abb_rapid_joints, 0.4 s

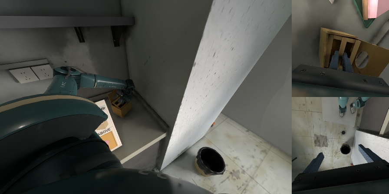R joints 125 60 -101 122 -64 98 -117, 346 -232 1217, 0 0 -100, 0 100 0, 110. L joints 77 74 -104 88 -119 78 -146, 394 572 936, -10 47 -88, -16 86 48, 13. Torso joints 504. Base. Head 41 39. Camera 94 56 1443, 58 51 -63, 66 -75 0
T_ROB_R: MoveAbsJ [125.3,59.6,-100.5,122.2,-64.4,97.6,-117.3], vmax, fine, tool0;
T_ROB_R: g_MoveTo 110.0;
T_ROB_L: MoveAbsJ [77.4,74.3,-104.1,87.8,-118.8,78.5,-146.2], vmax, fine, tool0;
T_ROB_L: g_MoveTo 13.0;
Set_torso [504.0];
Set_base [0.0,0.0,0.0];
Set_head [41.2,39.0];

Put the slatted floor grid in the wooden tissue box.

T_ROB_L: MoveAbsJ [73.8,72.7,-104.4,83.7,-116.6,72.5,-147.1], vmax, fine, tool0;
T_ROB_L: g_MoveTo 8.2;
Set_base [-0.1,0.1,0.0];
